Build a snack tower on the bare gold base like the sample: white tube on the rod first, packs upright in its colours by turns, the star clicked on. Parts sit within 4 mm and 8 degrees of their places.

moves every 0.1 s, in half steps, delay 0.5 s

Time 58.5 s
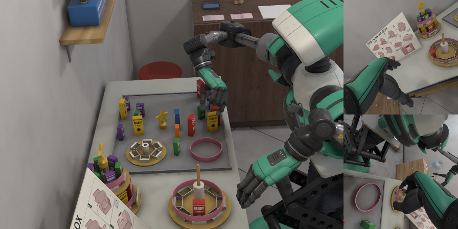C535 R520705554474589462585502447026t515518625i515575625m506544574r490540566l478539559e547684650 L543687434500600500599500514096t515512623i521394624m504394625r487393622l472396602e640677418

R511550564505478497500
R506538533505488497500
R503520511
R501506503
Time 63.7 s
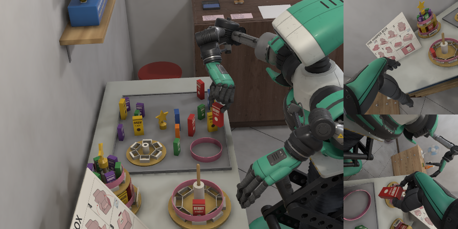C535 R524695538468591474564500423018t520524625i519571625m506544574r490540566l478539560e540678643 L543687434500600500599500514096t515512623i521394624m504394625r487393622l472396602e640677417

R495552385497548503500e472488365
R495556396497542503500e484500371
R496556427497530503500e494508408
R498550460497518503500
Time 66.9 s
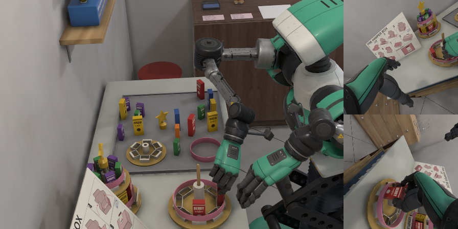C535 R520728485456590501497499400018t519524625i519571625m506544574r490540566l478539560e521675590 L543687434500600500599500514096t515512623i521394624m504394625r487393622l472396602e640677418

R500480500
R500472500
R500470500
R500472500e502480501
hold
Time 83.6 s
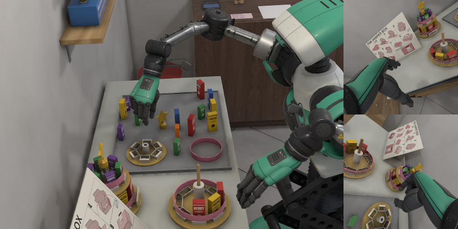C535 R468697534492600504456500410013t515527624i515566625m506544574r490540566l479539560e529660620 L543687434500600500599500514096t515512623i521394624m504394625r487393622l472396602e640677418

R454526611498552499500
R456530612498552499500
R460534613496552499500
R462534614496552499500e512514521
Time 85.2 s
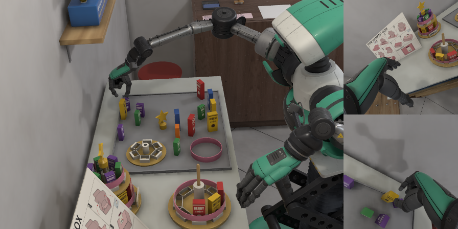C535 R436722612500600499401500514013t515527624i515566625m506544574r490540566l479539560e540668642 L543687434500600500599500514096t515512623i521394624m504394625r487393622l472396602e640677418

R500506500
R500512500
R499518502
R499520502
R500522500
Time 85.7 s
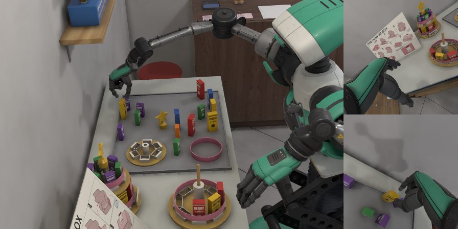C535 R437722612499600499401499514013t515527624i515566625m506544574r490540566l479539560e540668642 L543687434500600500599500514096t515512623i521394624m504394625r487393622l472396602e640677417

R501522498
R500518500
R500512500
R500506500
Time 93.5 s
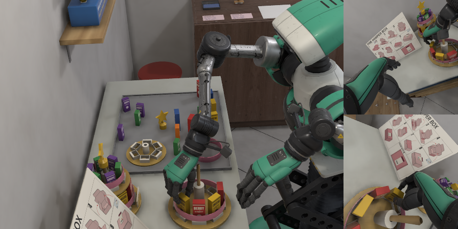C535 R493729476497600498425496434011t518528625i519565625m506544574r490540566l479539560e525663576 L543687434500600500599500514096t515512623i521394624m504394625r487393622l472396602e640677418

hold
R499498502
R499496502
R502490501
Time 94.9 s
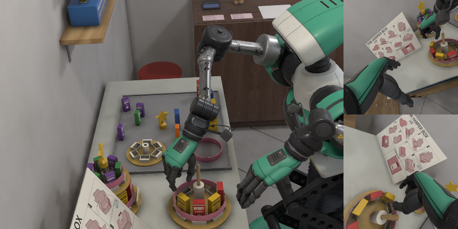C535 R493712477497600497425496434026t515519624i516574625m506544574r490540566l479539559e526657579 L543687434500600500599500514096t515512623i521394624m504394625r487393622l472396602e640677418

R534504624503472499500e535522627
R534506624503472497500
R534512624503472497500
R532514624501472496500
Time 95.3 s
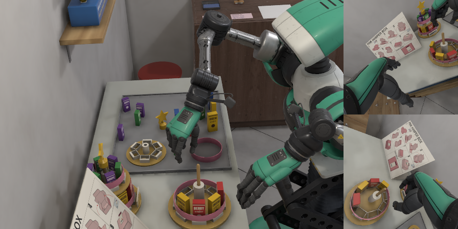C535 R498702495497600497435496424026t515519624i516574625m506544574r490540566l479539559e526653600 L543687434500600500599500514096t515512623i521394624m504394625r487393622l472396602e640678417

R532518624501472496500
R532520624503472499500e580544593
R534520624503472499500e590540581
R535522622503472499500e595542570
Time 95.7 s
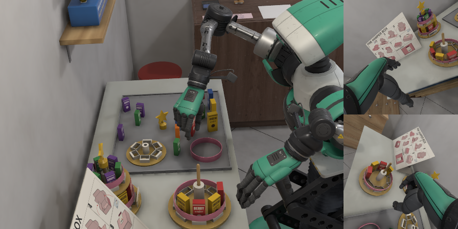C535 R504702521497600497452496412026t515519624i516574625m506544574r490540566l479539560e533658627 L543687434500600500599500514096t515512623i521394624m504394625r487393622l472396602e640677418

R533526622503472497500e597542558
R531528621503472497500
R533530622503472497500
R533534620503472499500
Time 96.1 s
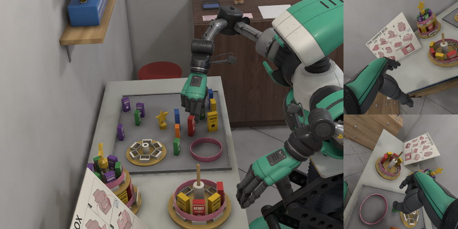C535 R510705546498600498470497405026t515519624i516574625m506544574r490540566l479539559e547668649 L543687434500600500599500514096t515512623i521394624m504394625r487393622l472396602e640677418

R531538615503474499500
R529542608503476499500
R521546580503482499500e550518508
R514542549503488499500e528514505
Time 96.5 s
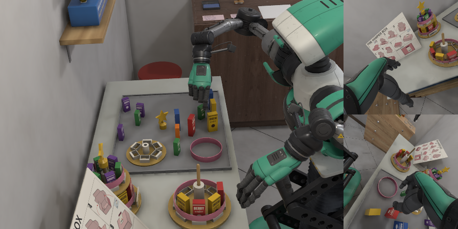C535 R517709572499600498489498401026t515519624i516574625m506544574r490540566l479539560e568677662 L543687434500600500599500514096t515512623i521394624m504394625r487393622l472396602e640677418

R506528521
hold
R499502502501500498500
hold
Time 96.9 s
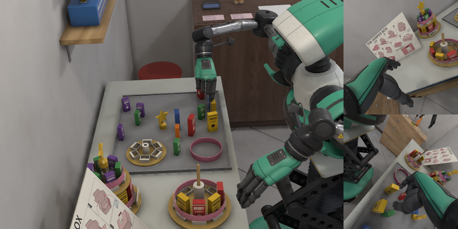C535 R523717595498600499507499400026t515519624i516574625m506544574r490540566l479539559e586682666 L543687434500600500599500514096t515512623i521394624m504394625r487393622l472396602e640677418

hold
R501508498
R501514498
R500518500
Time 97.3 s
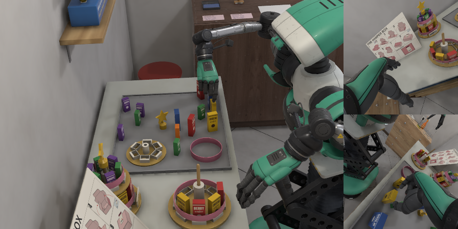C535 R524723602499600499513499401026t515519624i516574625m506544574r490540566l479539559e590684667 L543687434500600500599500514096t515512623i521394624m504394625r487393622l472396602e639678417

R502520501
R502522501
R500522500
R500518500
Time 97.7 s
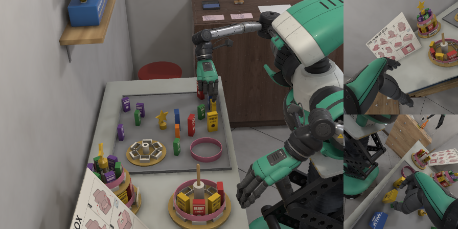C535 R524723602499600499513499401026t515519624i516574625m506544574r490540566l479539559e590684667 L543687434500600500599500514096t515512623i521394624m504394625r487393622l472396602e639678417

R500512500
R500506500
hold
hold
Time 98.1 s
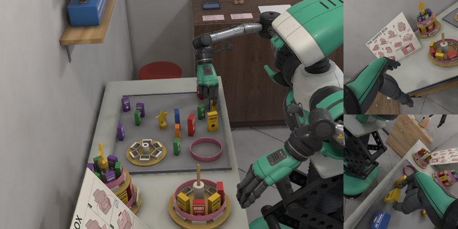C535 R525728602500600499513499401026t515519624i516574625m506544574r490540566l479539559e590684667 L543687434500600500599500514096t515512623i521394624m504394625r487393622l472396602e639678417

hold
Rt503506500i501498500
Ri502496500
hold
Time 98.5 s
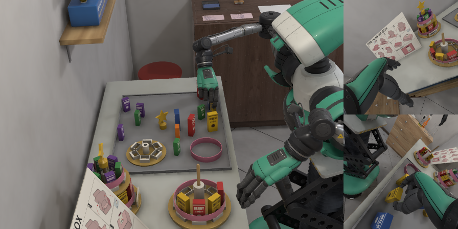C535 R524731602500600499513500401026t515519624i516574625m506544574r490540566l479539559e590684667 L543687434500600500599500514096t515512623i521394624m504394625r487393622l472396602e639678417

Ri501496500
Rt501503500i501496500
Rt502505500i502496500
Rt502506499
Rt502507499
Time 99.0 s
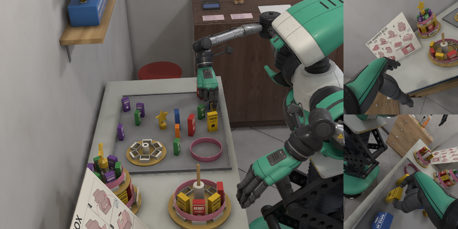C535 R524731602499600499513500401020t518523625i517572625m506544574r490540566l479539560e590684667 L543687434500600500599500514096t515512623i521394624m504394625r487393622l472396602e639678417

Rt501506499i500497499
hold
hold
hold
R500474500
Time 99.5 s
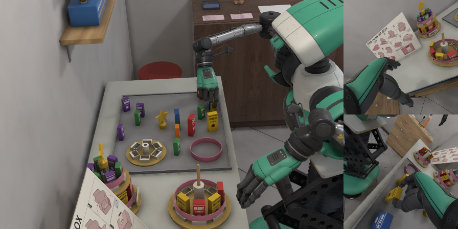C535 R524731602499600499513500401019t519524625i519571626m506544574r490540566l479539560e590684667 L543687434500600500599500514096t515512623i521394624m504394625r487393622l472396602e639678417

R499444497
R495412484500504500500
R490396465500510500500
R482400438500518500500
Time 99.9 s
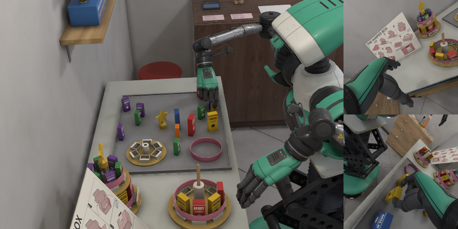C535 R524731602499600499513500401018t520525625i519572625m506544574r490540566l479539559e590684667 L543687434500600500599500514096t515512623i521394624m504394625r487393622l472396602e639678417

R473418414501524498500
R466440395499528497500
R465458386498530499500e412466474
R465474380497532501500e412460466 Le503492503
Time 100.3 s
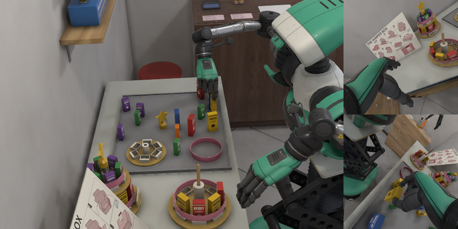C535 R524717600499600499511499401018t520525625i519572625m506544574r490540566l479539559e589683667 L543687434500600500599500514096t515512623i521394624m504394625r487393622l472396602e639678417

R465484378497534501500e411458457
R464496377497534501500e410460446 Le496508499
R460498376497534501500e412454434
R462508377497534501500
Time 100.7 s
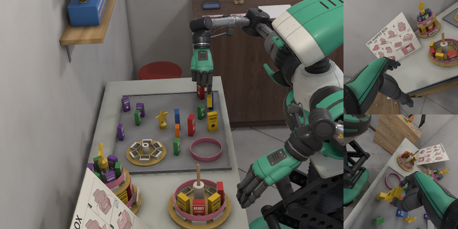C535 R518701581501600500493500400018t520525625i519572625m506544574r490540566l479539559e574679664 L543687434500600500599500514096t515512623i521394624m504394625r487393622l472396602e640678417

R462512377497534501500
R464520377497534501500
R463524379497534501500e434464397
R462532381499534502500e442468387
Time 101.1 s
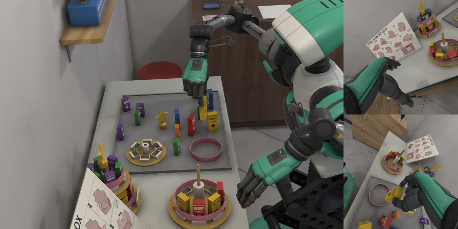C535 R511698556501600499470499404018t520525625i519572625m506544574r490540566l479539559e555670655 L543687434500600500599500514096t515512623i521394624m504394625r487393622l472396602e640677418

R462536383499532504500e450474379
R464548388499530504500
R468556402497528503500
R480560433497520501500
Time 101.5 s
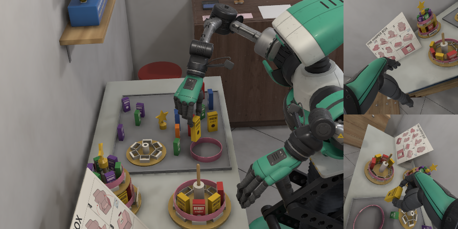C535 R504701530501600498448499414018t520525625i519572625m506544574r490540566l479539559e538662637 L543687434500600500599500514096t515512623i521394624m504394625r487393622l472396602e640677418

R488554465499510502500
R493534489499504502500
hold
hold
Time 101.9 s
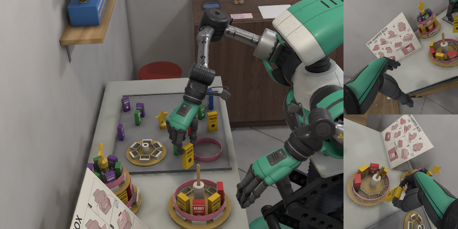C535 R497709505500600498431499428018t520525625i519572625m506544574r490540566l479539559e527657612 L543687434500600500599500514096t515512623i521394624m504394625r487393622l472396602e640677418

hold
R500504500504498499500
R501510498506498500500
R501516498e499498489
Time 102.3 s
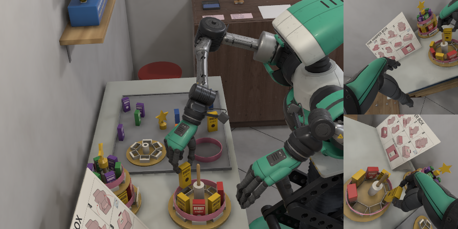C535 R494718498500600497426498433018t520525625i519572625m506544574r490540566l479539559e524660601 L543687434500600500599500514096t515512623i521394624m504394625r487393622l472396602e640677418

R500518500e500498494
R499520502
R497518501
R499518502
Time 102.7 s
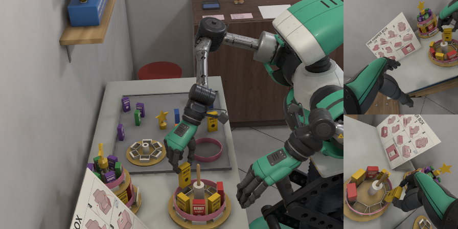C535 R494719498500600499426499433018t520525625i519572625m506544574r490540566l479539559e524660601 L543687434500600500599500514096t515512623i521394624m504394625r487393622l472396602e640677418

R499514502
R500516500
R500518500
R500518500
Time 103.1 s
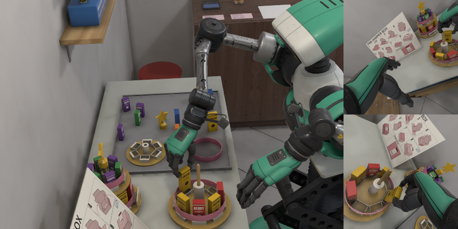C535 R494723498500600499426499433018t520525625i519572625m506544574r490540566l479539559e524660599 L543687434500600500599500514096t515512623i521394624m504394625r487393622l472396602e640677418

R500518500
hold
hold
R499502502
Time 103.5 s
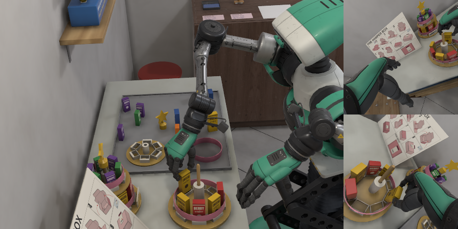C535 R494726498500600499426499433018t520525625i519572625m506544574r490540566l479539559e523662599 L543687434500600500599500514096t515512623i521394624m504394625r487393622l472396602e640677418

hold
hold
R500496500
R500490500
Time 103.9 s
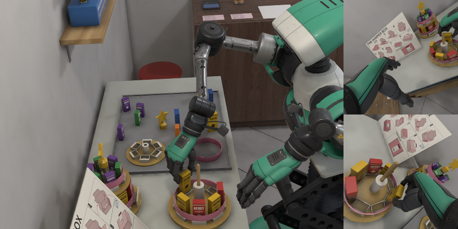C535 R494729498500600499426499432018t520525625i519572625m506544574r490540566l479539559e523664599 L543687434500600500599500514096t515512623i521394624m504394625r487393622l472396602e640677418

R500480500
R500472500
R500470500
R500472500
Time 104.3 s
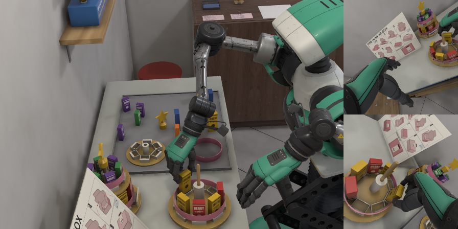C535 R494729498500600499426499432018t520525625i519572625m506544574r490540566l479539559e523664599 L543687434500600500599500514096t515512623i521394624m504394625r487393622l472396602e640677418

R500482500
hold
hold
R499502504495498496500
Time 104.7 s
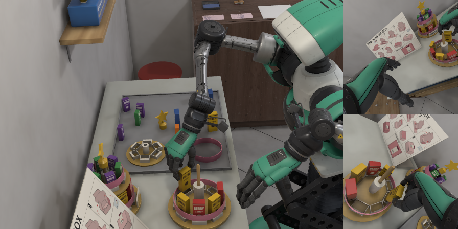C535 R494724498500600499426499432018t520525625i519572625m506544574r490540566l479539559e523663599 L543687434500600500599500514096t515512623i521394624m504394625r487393622l472396602e640677418

R498506506489498494500e500510521
R498512506491498495500
R501518503
R503522499
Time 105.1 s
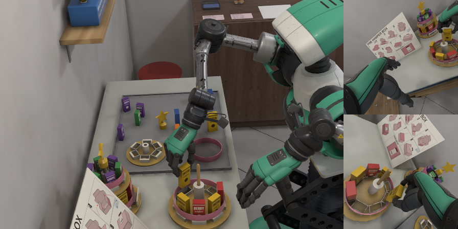C535 R494722498500600499426499433018t520525625i519572625m506544574r490540566l479539559e523661600 L543687434500600500599500514096t515512623i521394624m504394625r487393622l472396602e640677418

R501520498
R500516500
R499514502
R500516500
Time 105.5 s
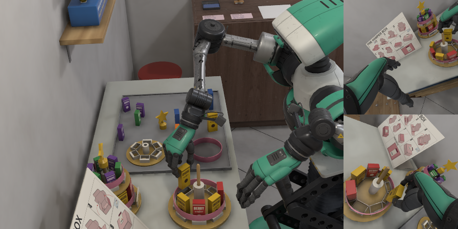C535 R494723499503600494427498432018t520525625i519572625m506544574r490540566l479539559e523663602 L543687434500600500599500514096t515512623i521394624m504394625r487393622l472396602e640677418

R500518500
R502520501
R502520501e499504497
Re501496498
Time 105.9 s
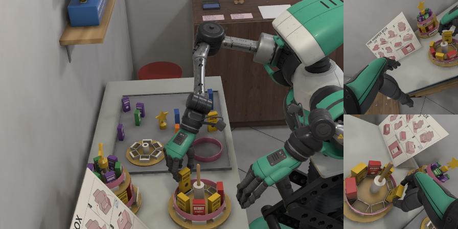C535 R494727499503600495427498432018t520525625i519572625m506544574r490540566l479539559e523665602 L543687434500600500599500514096t515512623i521394624m504394625r487393622l472396602e640677418

R499504502
R499502502
hold
hold
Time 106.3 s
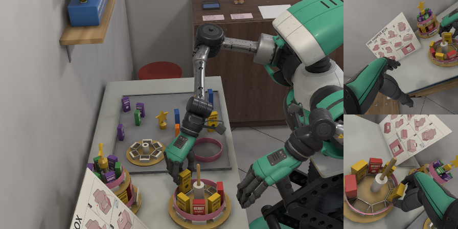C535 R494731499503600494427498432018t520525625i519572625m506544574r490540566l479539559e522667602 L543687434500600500599500514096t515512623i521394624m504394625r487393622l472396602e640677418

R500496500
R500490500
R500480500
R500472500
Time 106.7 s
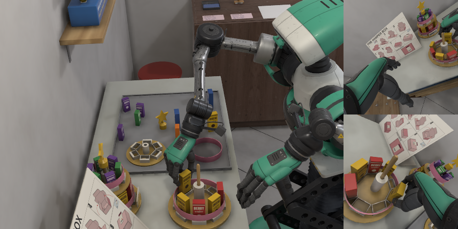C535 R494732499503600494427498432018t520525625i519572625m506544574r490540566l479539559e522666602 L543687434500600500599500514096t515512623i521394624m504394625r487393622l472396602e640677418

R500470500
R500472500
R500482500
hold
hold
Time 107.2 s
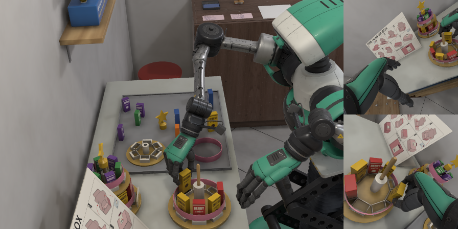C535 R494730499503600495427498432018t520525625i519572625m506544574r490540566l479539559e522666602 L543687434500600500599500514096t515512623i521394624m504394625r487393622l472396602e640677418

R499502504491500495500
R498502506486500491500
R498502506488500492500
R499504502
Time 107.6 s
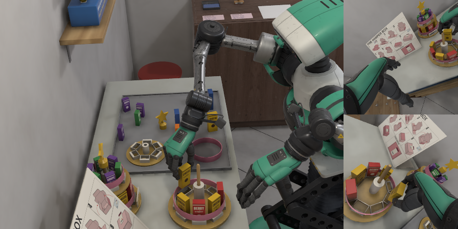C535 R494725499503600494427498432018t520525625i519572625m506544574r490540566l479539559e523664602 L543687434500600500599500514096t515512623i521394624m504394625r487393622l472396602e640677418

R500510500
R501516498
R500520500
R500522500
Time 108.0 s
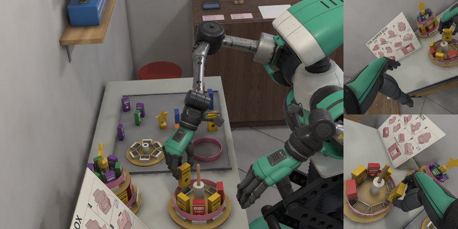C535 R493725499506599490427497432018t520525625i519572625m506544574r490540566l479539559e523666605 L543687434500600500599500514096t515512623i521394624m504394625r487393622l472396602e640677418

R500518500
R500514500e499498496
R499514502
R502518501
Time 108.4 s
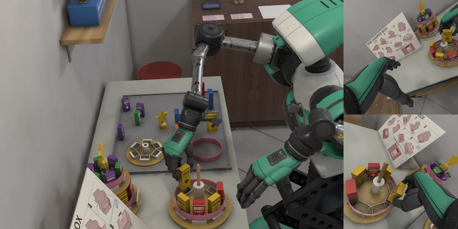C535 R493727499507599487427497432018t520525625i519572625m506544574r490540566l479539559e523667606 L543687434500600500599500514096t515512623i521394624m504394625r487393622l472396602e640677418

R502520501
R501520503
R499512502
hold
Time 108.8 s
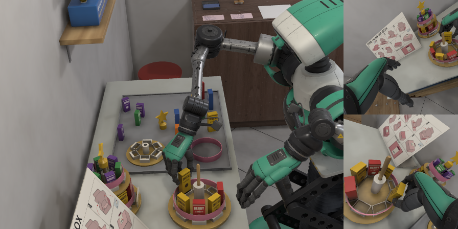C535 R493731499507599487427497432018t520525625i519572625m506544574r490540566l479539559e522669605 L543687434500600500599500514096t515512623i521394624m504394625r487393622l472396602e640677418

hold
R499504502
hold
R500502500
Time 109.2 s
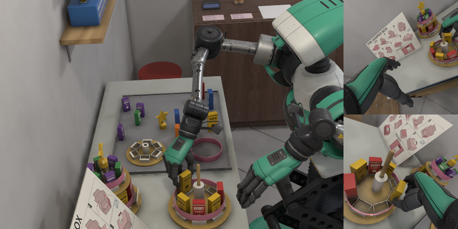C535 R493734499507599487427496432017t520526625i519573625m506544574r490540566l479539559e522670605 L543687434500600500599500514096t515512623i521394624m504394625r487393622l472396602e640677418

R502498501
R502498501
R502498501
R503500499
R503502499
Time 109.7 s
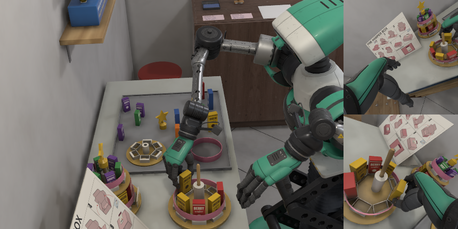C535 R493735499507599487427496432017t520526625i519572625m506544574r490540566l479539559e522670605 L543687434500600500599500514096t515512623i521394624m504394625r487393622l472396602e640677418

R500504500
R500504500
R500504500
hold
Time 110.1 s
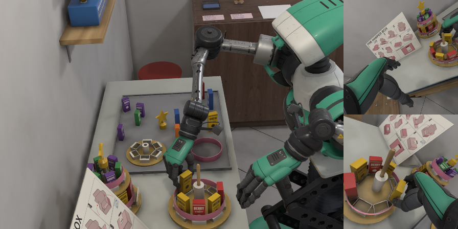C535 R494734499507599487427497432018t520526625i519572625m506544574r490540566l479539559e522670605 L543687434500600500599500514096t515512623i521394624m504394625r487393622l472396602e640677418

hold
hold
R500502500
R499506502
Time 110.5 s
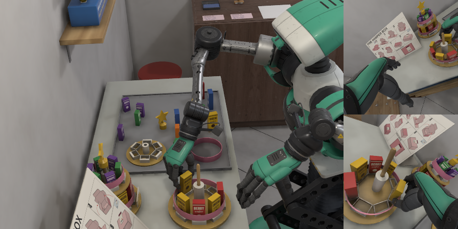C535 R494735499507599487427497432018t520526625i519572625m506544574r490540566l479539559e522670605 L543687434500600500599500514096t515512623i521394624m504394625r487393622l472396602e640677418

R499508502
R500508500
hold
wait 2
Rt499499500i500498500
